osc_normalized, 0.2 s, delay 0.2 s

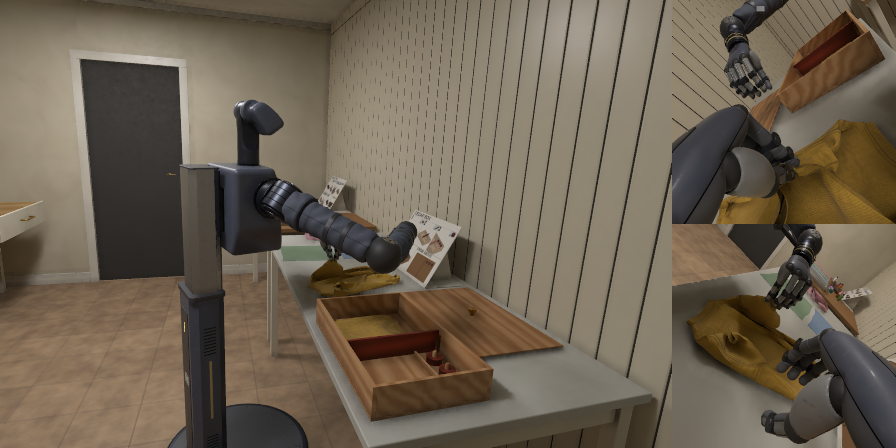R 478 -170 153, 8 26 -96, 8 96 26, 44, tips 15 17 125, 21 77 125, 4 77 125, -12 77 122, -28 79 110. L 453 90 114, 3 -44 -90, 2 90 -44, 0, tips 12 -43 124, 22 -50 126, 2 -48 125, -13 -47 122, -28 -49 109. Base. Camera -450 -1250 605, 55 81 -21, 83 -56 4

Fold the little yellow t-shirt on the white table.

[0.000, 0.000, 0.000, 0.000, 0.000, 0.000, 0.09, 0.000, 0.000, 0.000, 0.000, 0.000, 0.000, 0.000, 0.000, 0.000, 0.000, 0.000, 0.000, 0.000, 0.000, 0.000, -0.007, -0.083, -0.045, -0.024, 0.002, 0.011, 1.00, 0.000, 0.000, 0.000, 0.000, 0.000, 0.000, 0.000, 0.000, 0.000, 0.000, 0.000, 0.000, 0.000, 0.000, 0.000, 0.000, 0.000, 0.000]
